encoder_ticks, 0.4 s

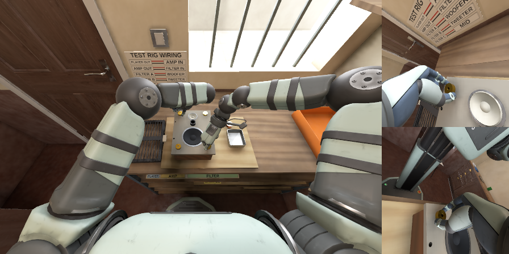R joints 123 25 45 106 26 -50 -135, 382 -79 125, 0 1 -100, -74 68 0, 10, tips 13 25 104, 12 56 105, 5 38 53, -8 36 48. L joints 115 -16 44 66 76 -14 35, 574 57 124, -1 1 -100, -63 -78 0, 10, tips 12 -24 104, 13 -55 105, 5 -38 53, -9 -35 47. Torso joints 753. Base. Head 0 55. Camera 129 0 635, 57 0 -82, 0 -100 0
3444,2333,2559,3260,2346,1477,514,10,13,25,104,12,56,105,5,38,53,-8,36,48,3353,1865,2548,2795,2912,1888,2446,10,12,-24,104,13,-55,105,5,-38,53,-9,-35,47,753,0,0,2048,2049,2674

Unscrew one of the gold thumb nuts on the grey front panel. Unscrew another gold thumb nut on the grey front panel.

3446,2334,2558,3262,2345,1476,510,0,13,35,101,15,42,101,5,38,53,-8,37,47,3352,1860,2546,2785,2915,1879,2444,0,15,-35,101,15,-44,102,5,-37,53,-9,-36,47,753,0,0,2048,2049,2673
